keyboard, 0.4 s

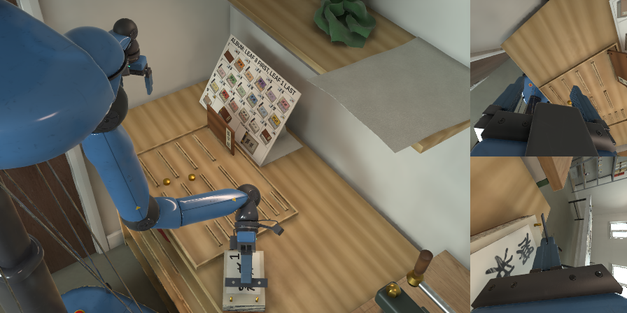R 42 1240 747, -1 49 -87, -6 -87 -49, 1. L -330 1110 1406, 0 100 0, 98 0 -21, 94. Base. Camera 2136, 1 72 70, 100 -1 0

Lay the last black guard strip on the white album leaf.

R> a5 f16 s7 k2 q1 j2 x1
